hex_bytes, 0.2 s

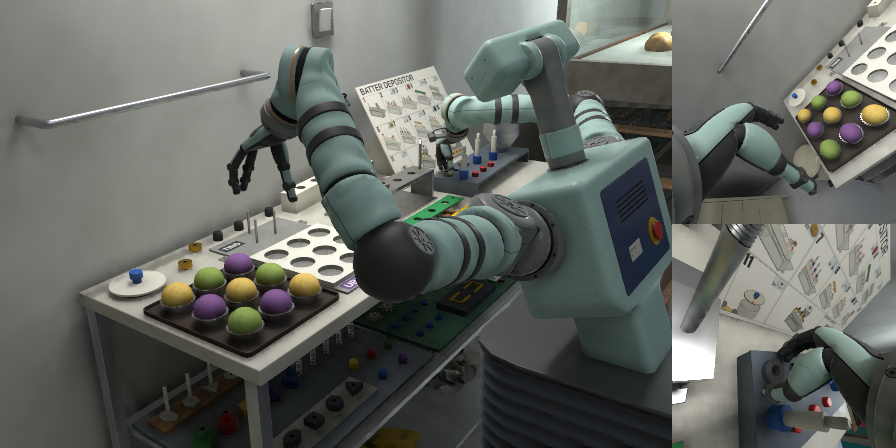R 277 534 1738, 10 99 2, -19 0 98, 45, tips 13 11 104, 20 68 105, 6 69 106. L -116 320 960, 0 100 0, 83 0 -56, 81, tips 13 10 103, 18 -89 104, 3 -90 105. Base. Camera 592, -1 37 93, 100 4 0

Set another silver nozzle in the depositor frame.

80B7FE82D800800800719800800800800800800800800800800800800800800800000800800800800800800800800800800800800
